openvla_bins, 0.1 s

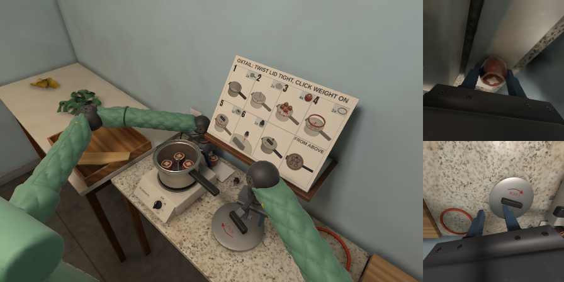R 135 252 805, -1 75 66, -87 -34 37, 40. L 6 96 1249, 25 82 52, 50 -57 65, 53. Camera 1716, 1 -75 -66

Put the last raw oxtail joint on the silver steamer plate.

128 128 128 128 128 128 93 128 123 125 128 128 128 110
